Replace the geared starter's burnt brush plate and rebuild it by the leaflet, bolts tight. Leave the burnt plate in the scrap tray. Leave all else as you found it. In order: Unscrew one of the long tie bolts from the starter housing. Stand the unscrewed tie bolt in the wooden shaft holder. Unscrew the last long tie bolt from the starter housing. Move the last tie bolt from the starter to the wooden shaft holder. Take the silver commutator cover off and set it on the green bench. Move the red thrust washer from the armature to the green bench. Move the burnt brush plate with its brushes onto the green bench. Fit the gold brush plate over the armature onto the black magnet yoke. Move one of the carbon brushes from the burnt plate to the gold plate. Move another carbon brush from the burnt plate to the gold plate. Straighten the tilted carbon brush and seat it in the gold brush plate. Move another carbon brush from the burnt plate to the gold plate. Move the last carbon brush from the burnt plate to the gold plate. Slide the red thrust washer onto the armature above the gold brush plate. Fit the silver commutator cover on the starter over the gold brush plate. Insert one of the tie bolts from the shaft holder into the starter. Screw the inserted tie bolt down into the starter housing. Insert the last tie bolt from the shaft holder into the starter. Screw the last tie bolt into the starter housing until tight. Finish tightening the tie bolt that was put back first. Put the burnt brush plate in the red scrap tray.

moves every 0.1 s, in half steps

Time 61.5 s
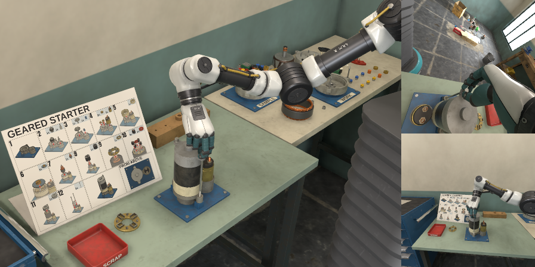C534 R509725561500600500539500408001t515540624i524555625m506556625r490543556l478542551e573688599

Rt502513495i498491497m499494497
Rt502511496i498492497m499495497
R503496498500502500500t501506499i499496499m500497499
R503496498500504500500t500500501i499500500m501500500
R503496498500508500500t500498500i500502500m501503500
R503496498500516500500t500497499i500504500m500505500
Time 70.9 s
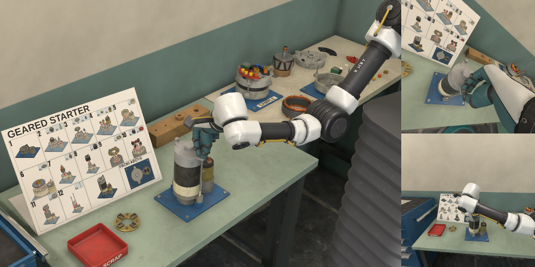C534 R510725560500600500454500589003t515538624i524555626m506556625r490541565l479539558e593698566

R504496499500432500500m499494497r500500497l501500497
R504496502500406500500t501510497i498491497m499493497r500500497l501500497
R504496502498392501500t501512496i498490496
R504496502499388503500t501514495m500493497r500500497l500500498
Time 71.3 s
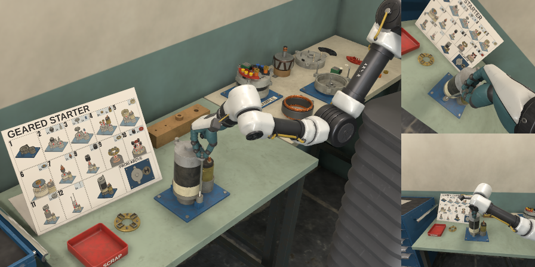C534 R510725560500600500413501549002t515538624i524555626m506555625r490540561l480539555e601707574

R504496502501388502500r500500497l500500498
R504496502501388502500t501514495i498490496m500493497
R502496503500388500500r500501497l500501498
R501496502500386500500
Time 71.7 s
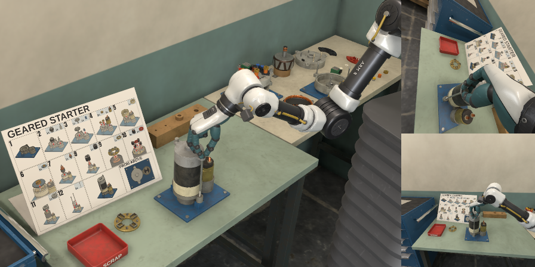C534 R510725561500600500404500473001t515539624i525554625m506555625r490540558l479539553e601710593

R501496502500388500500
R501496502499388498500
R501496502499386498500r499501499l500501500
R500496500499388498500
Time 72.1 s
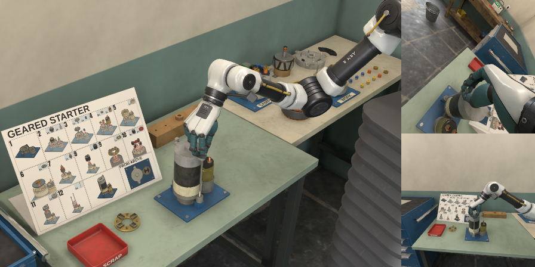C534 R510725561500600501451501413001t515539624i525554625m506555625r490541557l479540551e589703609

R500496500499390498500
R500496500500394500500t502514495r500501499l500501499
R500496500498410501500
R500496500498430501500
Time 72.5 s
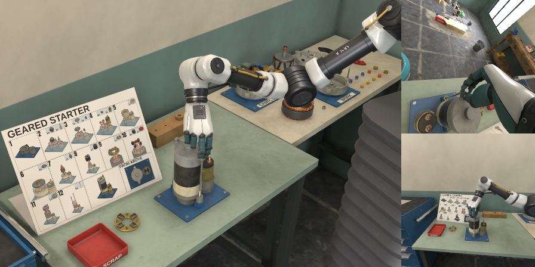C534 R509725561499600500521500402001t515538624i525554625m506554625r490542556l478542551e576692603

R502496499499460498500
hold
hold
R502496499501500502500
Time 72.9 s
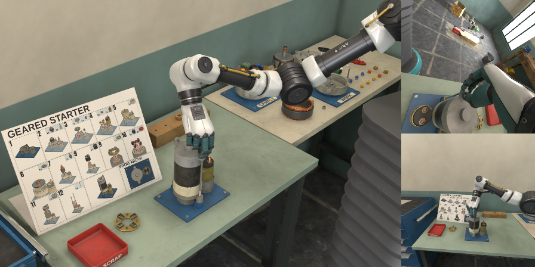C534 R509725561500600499538499407000t516538624i525554625m506554625r490543556l478542550e573689599

hold
hold
R502496499500502500500t501507498i498495498m500497499
R502496499500506500500t500501500i500500501m500499500
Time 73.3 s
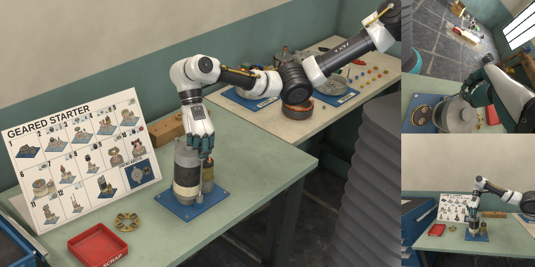C534 R509724561500600499538500407001t516538624i525554625m506554625r490543556l478542550e573689599

R503496498500512500500t500498500i500502500m500502500
R503496498500522500500t500496500i500504500m500505500
R503498498500532500500t500496500i500506500m500505500
R504496499500542500500i500504500m500504500
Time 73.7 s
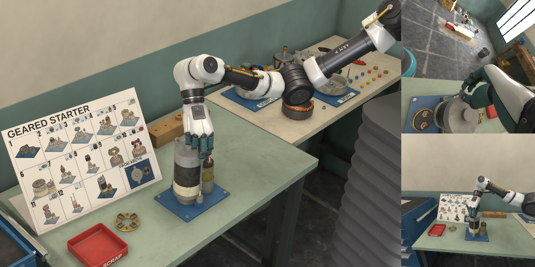C534 R509724561500600499524499403009t515534624i525558626m506558625r490543556l478542550e575691602

R504496502502566499500
R504496502500592500500i499502499m500502500r500500503l500499503
R506498498500606500500r500499503
R506496498500608500500t500499500r500498507l501498506
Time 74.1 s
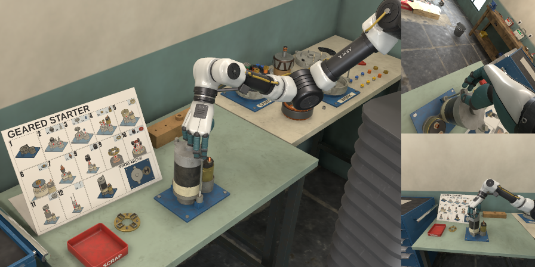C534 R510724561500600500468500405013t516533624i524561625m506561625r490542558l478541553e586700610

R505496497500610500500r500499504l501499503
R502498496500608500500l500500502
R502498496500610500500r500500502l500500502
R503498498500610500500
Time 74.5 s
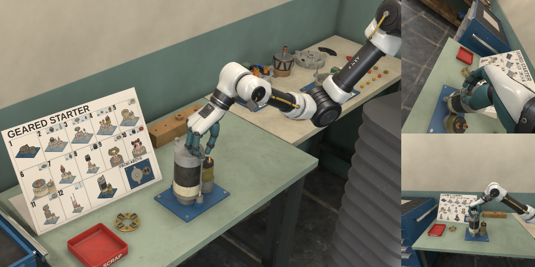C534 R510724561500600499411500454014t515532624i524562625m506561625r490541562l478540556e598709599

R503498498502610499500r500500502
R503498498502608499500r500500502l500500502
R502498496503608498500r500500502
R502498496503608498500
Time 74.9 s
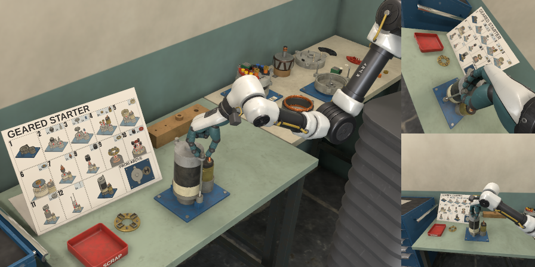C534 R510724561500600499404500527014t515532624i524562625m506561625r490541565l478540559e602709580

R502498496502610499500r500499501l501500501
R502498496502608499500
R502496496502600499500
R503494498502586499500
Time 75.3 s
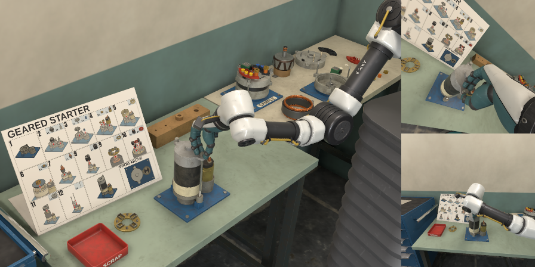C534 R510725560500600499448500585014t516532624i524562625m506561625r490540566l479539560e595700567

R504494499502554499500
hold
hold
hold
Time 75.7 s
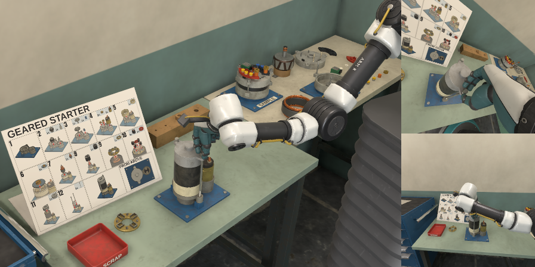C534 R510724560500600500470500595014t516532624i524562625m506561625r490540566l479539560e590696565

hold
R502498499t499504500i500496500m500495500
R501498497498498501500
R502498499498496501500i500496500m500495500
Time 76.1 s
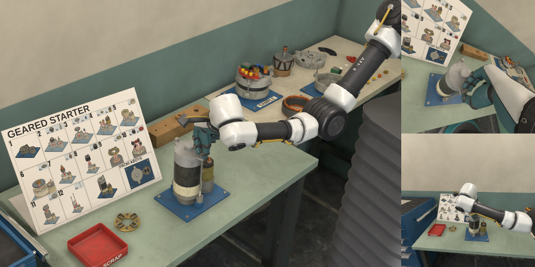C534 R510724560500600500469500595009t515535624i524559625m506558625r490540566l479539560e590696565

R503496498500494500500t500504500i500495500m500495500
R504496499500488500500m500500499
R503496498500480500500t500499500i500495500m500501500
R503498498500470500500t500503499i499499499m500497499
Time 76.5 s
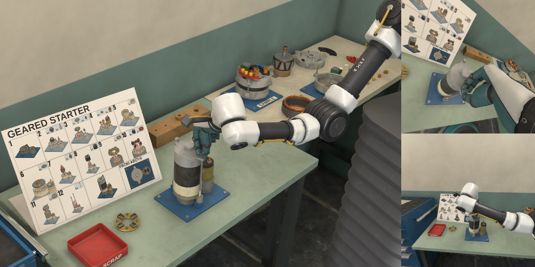C534 R510724560500600499461501592005t515536625i525555626m506557625r490540566l479539560e592697566

R504496499500460500500t501508497i498497498m500494498r500501498l500500498
R504498499500432500500t501510497i498496498m500493498r500500497
R504496499500406500500t501510497i499494498l501500497
R506496501499392503500t500511496i499493497m500494497r500500497
